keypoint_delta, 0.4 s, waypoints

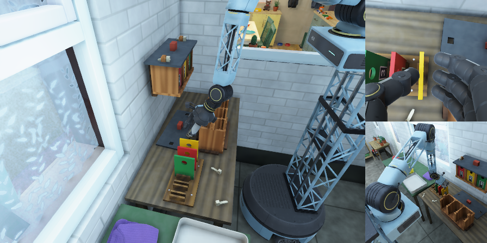R 38 697 828, -45 88 13, 23 -3 97, 21, tips 0 -23 176, 30 21 178, 0 21 178, -30 21 178. Base. Camera 923, 0 61 79, 100 0 0

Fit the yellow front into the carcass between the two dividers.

R495510495498500495500500504t500500500i500500500m500501500r500501500 B500500500
